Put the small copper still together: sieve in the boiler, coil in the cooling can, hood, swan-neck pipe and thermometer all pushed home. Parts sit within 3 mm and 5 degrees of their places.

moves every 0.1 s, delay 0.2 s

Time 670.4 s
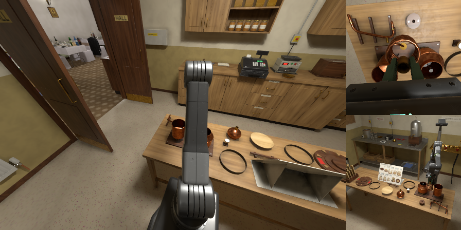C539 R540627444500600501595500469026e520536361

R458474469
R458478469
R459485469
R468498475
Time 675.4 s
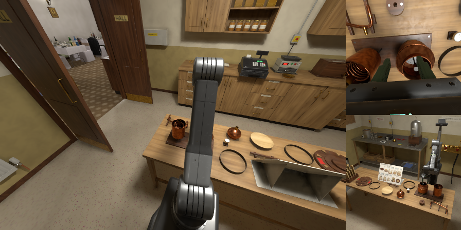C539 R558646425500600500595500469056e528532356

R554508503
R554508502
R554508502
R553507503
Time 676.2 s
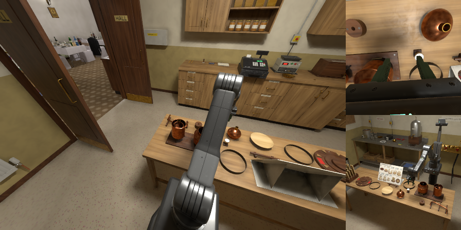C539 R605654428500600500595500469056e553548364

R552512503
R548514502
R537517501
R524517501
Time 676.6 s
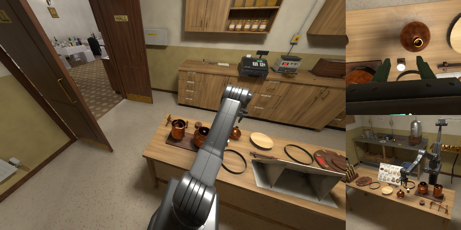C539 R628659429499600500595501468056e567563367

R511510500
R502503500
hold
hold
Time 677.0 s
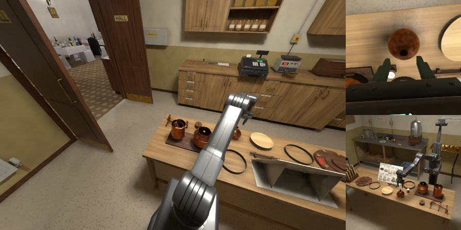C539 R637665429499600500595501468056e574576368

hold
hold
R498498499
hold
R498498500
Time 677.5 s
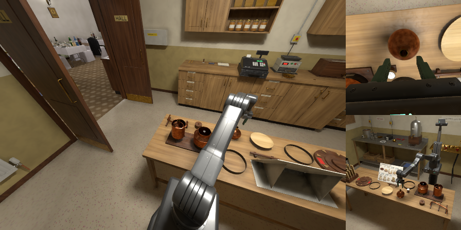C539 R637665430499600500595500468056e574576369

hold
hold
hold
R500510499500500499500
R500521498
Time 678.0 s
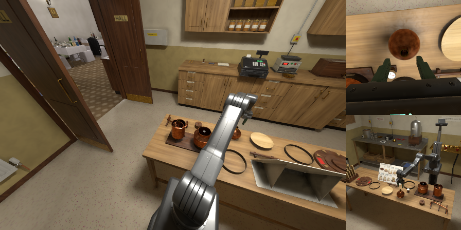C539 R637665430499600500595500468056e574575369

R500526499
R500522499
R499520499
R499518499500500500460
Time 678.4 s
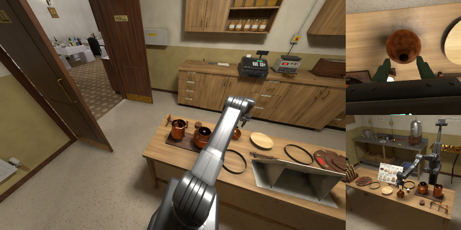C539 R637673430500600500595500468056e574579370

R499515499500500500460
R499511499501500500460
R499504500
R499500499500500499460
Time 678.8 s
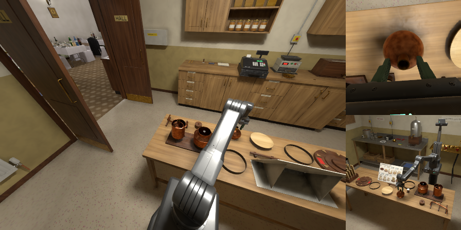C539 R637681429500600500595500468056e575584371

R499499499500500499475
hold
R499499500500500500500
hold
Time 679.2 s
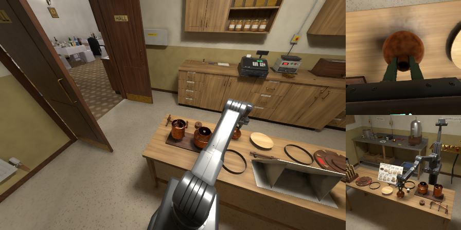C539 R637682429500600500595500468025e575584371

hold
hold
R498486499
R496471498
R488458496
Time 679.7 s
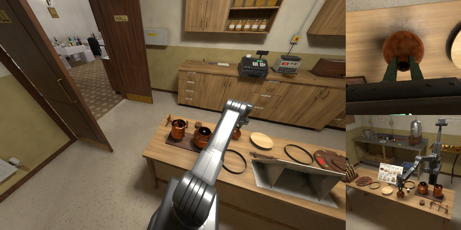C539 R637682430500600500595500468025e575585371

R478454493
R469454491
R464458488
R460463487
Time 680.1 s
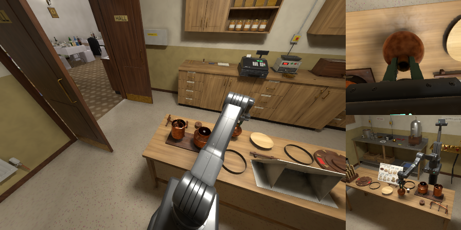C539 R632667428500600500595500468025e571571368

R458465486
R456467486
R455469486
R453472486
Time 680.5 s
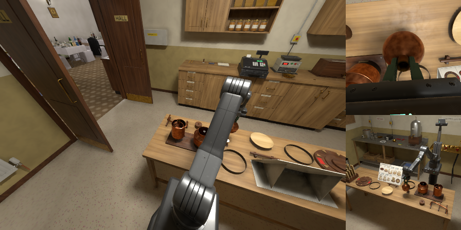C539 R616651423501600501595500468025e560550361

R453474485
R452475484
R452477484
R451479484
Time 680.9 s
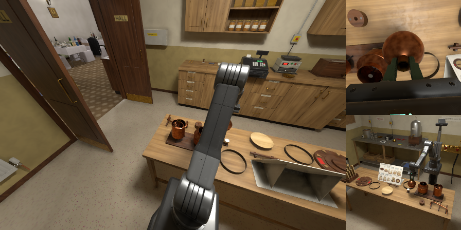C539 R597640417501600500595499468025e547534353

R450482485
R450486485
R452491485
R462501487
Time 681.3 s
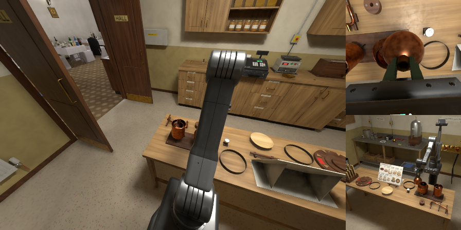C539 R576631411501600500595499468025e535523343

R475509491
R488508495
R496502498
hold
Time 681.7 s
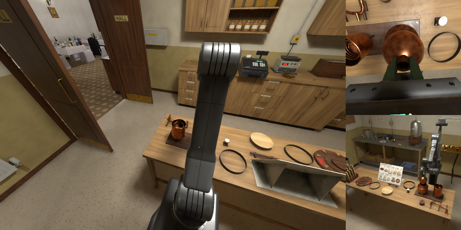C539 R560631406501600500595499468025e528519337

hold
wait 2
R501499499
hold
R501499499
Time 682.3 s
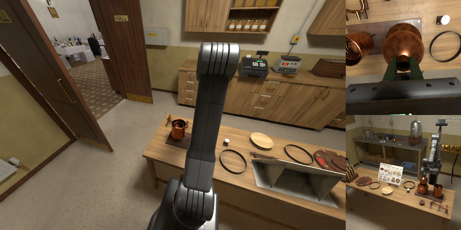C539 R559632405500600500595500468025e527519337

hold
hold
R500505499
R500512499
R500514499
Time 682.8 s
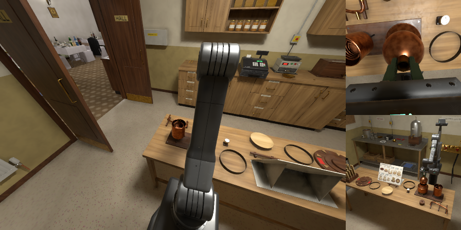C539 R559633405500600500595500468025e527519338

R500512498
R499510498
R499509499
R500508499
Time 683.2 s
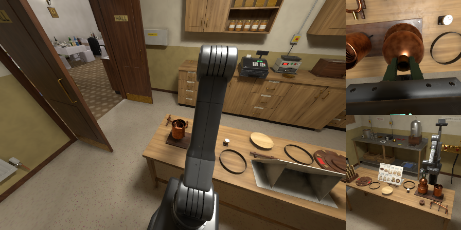C539 R559639405500600500595500468025e528521341

R500507499
R500504499
hold
hold
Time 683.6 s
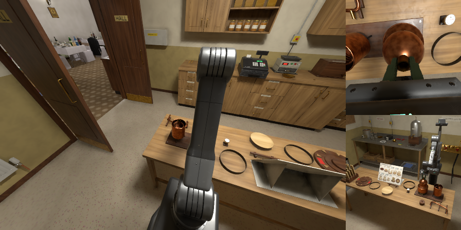C539 R559643405500600500595500468025e528522343

R500501499500500500521
R500500499500500500525
hold
hold
hold
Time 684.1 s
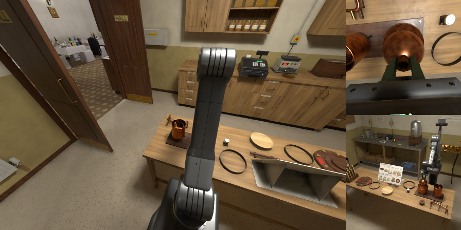C539 R559643405500600500595500468040e529522343

R499496498
R499487499
R500477499
R500470499
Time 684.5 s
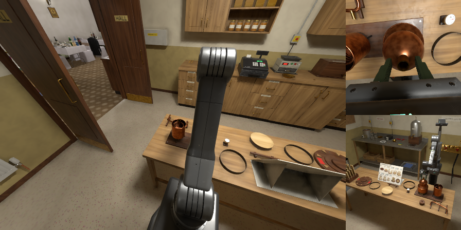C539 R559642405500600500595500468050e528522343

R500468499
R500472499
R500478499
R500488499
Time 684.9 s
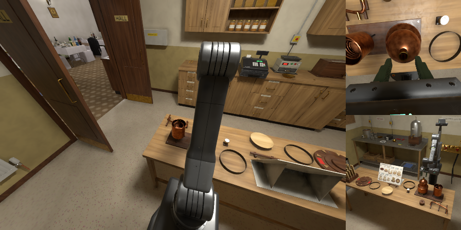C539 R559629405500600500595500468050e527518337

R499495499
hold
hold
hold
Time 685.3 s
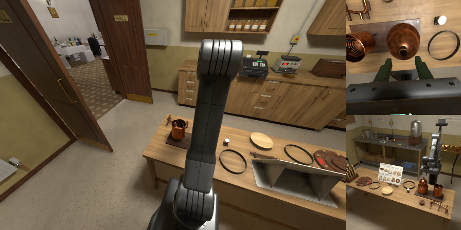C539 R559625405500600500595500468050e526517334

B501506500
B502517500
B503529500
B505540501
B506549501
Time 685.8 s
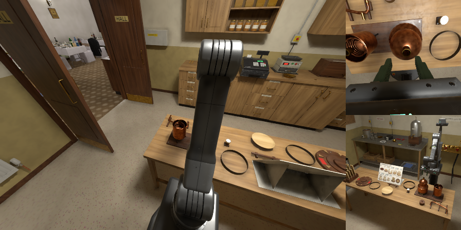C539 R559625405500600500595500468050e527517334

B507556500
B507561500
B507565501
B507566501
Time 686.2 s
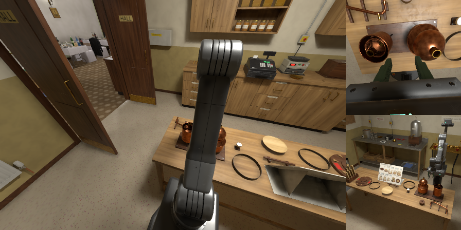C539 R559625405500600500595500468050e529517333

B508564501
B508560501
B507554501
B505546500
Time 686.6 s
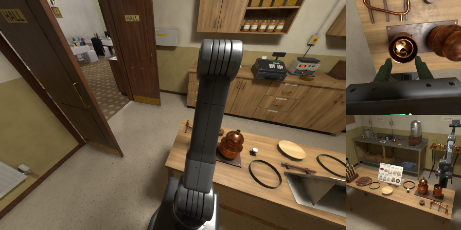C539 R559625405500600500595500468050e530517332

B504537500
R502499498 B503526500
B502514500
hold
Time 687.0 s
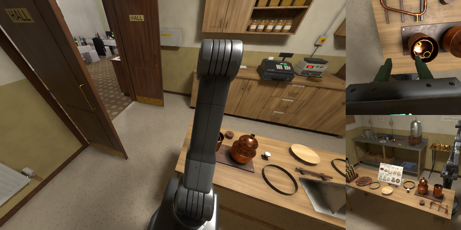C539 R559625405500600500595500468050e528517333

hold
hold
hold
hold
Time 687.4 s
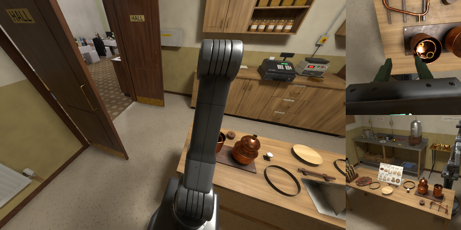C539 R559625405500600500595500468050e526517334

hold
hold
R500510502498496496473
R500521505495491492500
R499528508493488490500
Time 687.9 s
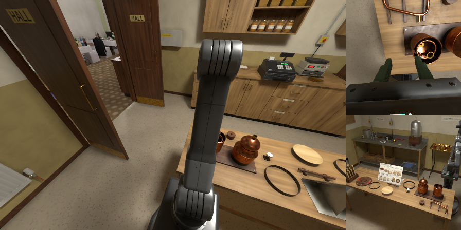C539 R559625405500600500595500468050e526517334

R499530510493487489500
R499531511493487488500
R499531511492487488500
R499530511492487488500
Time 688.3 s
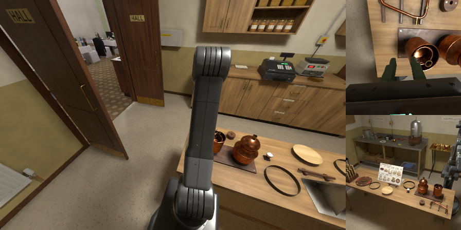C539 R559636409514599492598485484023e524523344

R499530512493487488500
R499530512493486488500
R499530513493486488500
R499530513493487487500
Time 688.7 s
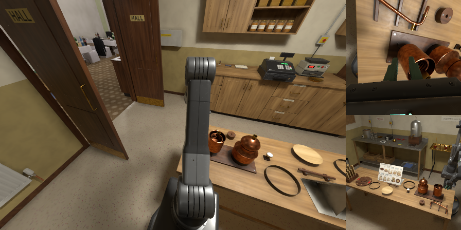C539 R559650414534593485594467506023e520533358

R500530513492487487500
R501530512492486488500
R502530512493486489500
R504530511493487488500
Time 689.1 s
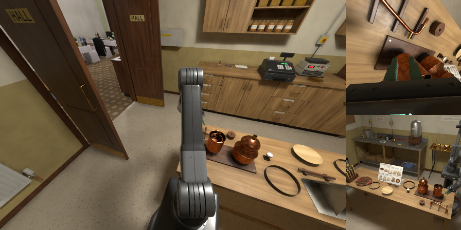C539 R558663420553583483583452529023e515546370

R505531511493487488500
R507530510493486488500
R510528508493487489500
R512523504494489491500
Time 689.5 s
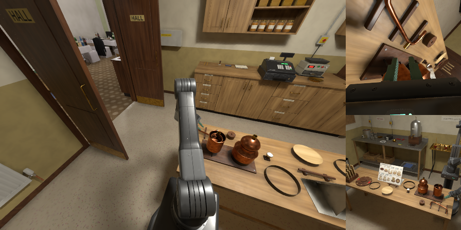C539 R560676425570570487566444550023e511561380

R512516502495492493500
R508507500498495496500
hold
R501499499
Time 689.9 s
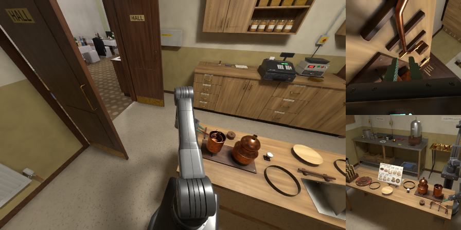C539 R564687428581559492548442565023e512574386

R500500499500500500500
R503501499
R514508498
R526516497
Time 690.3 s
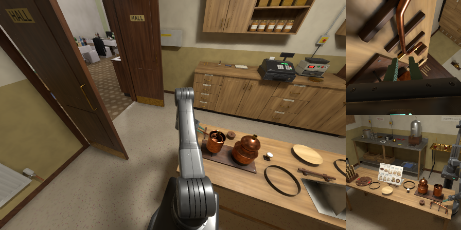C539 R565687428582557494546441566023e512575387

R530520497
R528518497
R523515497500500500500
R519512497
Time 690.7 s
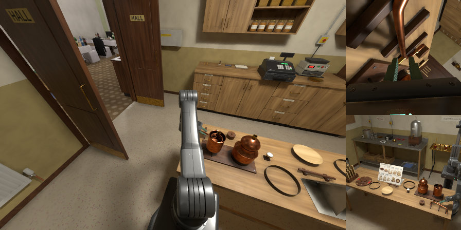C539 R574693428582557494547441566023e519580388

R514510497
R511507499
R506503499
hold
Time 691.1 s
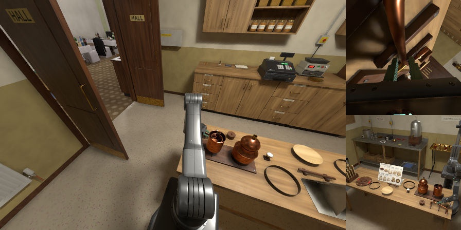C539 R582699427582557493547442566023e526585390

hold
R500499499500500500477
hold
hold
hold
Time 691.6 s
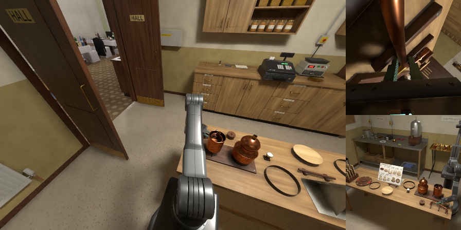C539 R584700427582557493547441566023e527586390

hold
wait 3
R500487499499500500500
R500474498497500501500
R501465495492500503500
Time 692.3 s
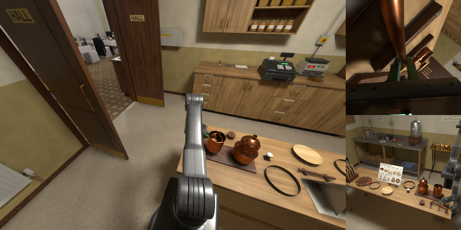C539 R584700427582557493547442566013e527586390

R503463491486500505500
R505462488483501505500
R506461486483501506500
R507461484483501506500
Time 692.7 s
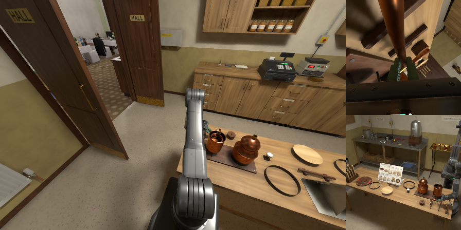C539 R584687425579560487549452573013e527575386

R509462483483500506500
R509463482482500506500
R510462481482501505500
R510463480483501505500
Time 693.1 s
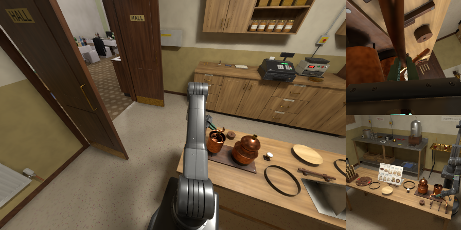C539 R587671418574561471552477582013e528564381

R510463480483501506500
R511463480482500506500
R511464479482500506500
R511464478483501505500
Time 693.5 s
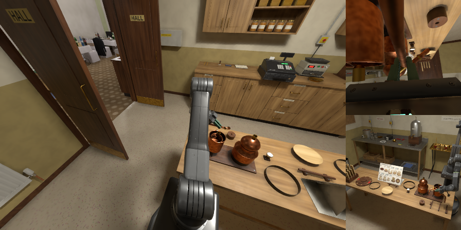C539 R592656410568558455553504585013e531557377

R512464478483501505500
R513464477482500506500
R513465477482500506500
R513466476483500505500
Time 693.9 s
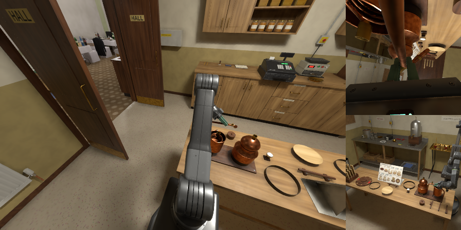C539 R597641401563549440552530580013e534551373

R513467476483500505500
R514467475482501506500
R515468474482501506500
R516472473483500506500
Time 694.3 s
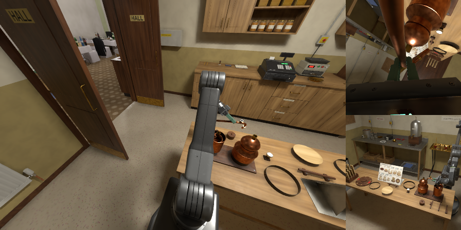C539 R602626392559538429548554569013e539547368

R516477473484500505500
R513489478486500504500
R508502485489500503500
R504505493494500502500
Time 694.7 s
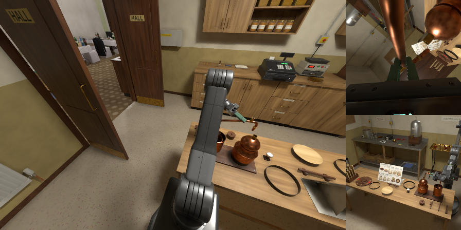C539 R609614381556524421542574552013e544544364

hold
hold
hold
R498505499
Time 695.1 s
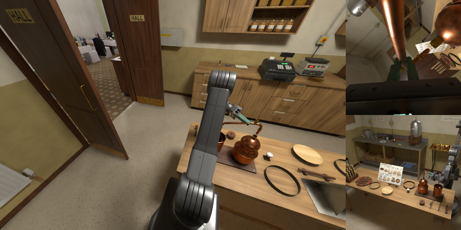C539 R612615377555517418540581544013e546545364

R497512499
R497514499
R499513499
R499513499
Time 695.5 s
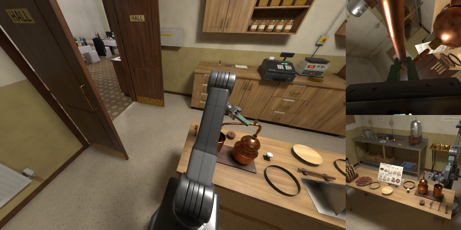C539 R611618377555517419540580544013e546547365

R499513499
R499512499
R499510499
R499505499
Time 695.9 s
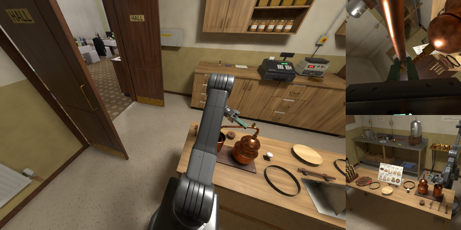C539 R611624377556517419540580544013e547550368

hold
hold
R499501500500500500515
R499500500500500500519
hold
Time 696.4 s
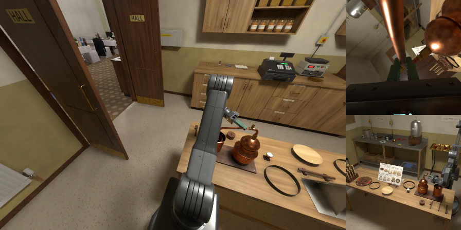C539 R611626377556517419540580544013e547551369

R499499499
hold
R498498501
R492497511
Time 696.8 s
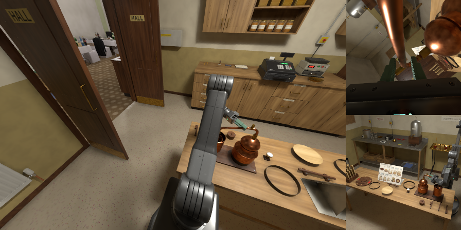C539 R611626377555517419540581544032e547551369

R485494521501500500538
R485490523506501499500
R491486519512502498500
R501483511516503498500
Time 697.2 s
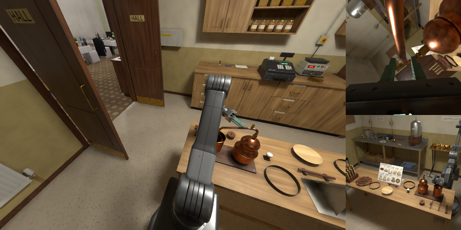C539 R608625382556517419540580544032e545552370

R508481505517504498500
R514481501517506497500
R516483499517507497500
R519486497517508497500
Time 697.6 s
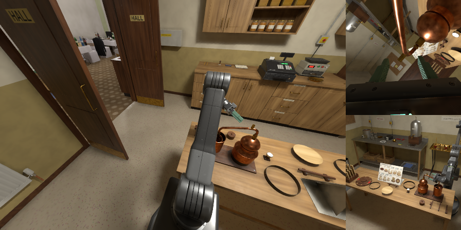C539 R607618388553533422544568558070e543547367

R522488495517508497500
R524491494516509497500
R524493494516510498500
R526497493516510498500
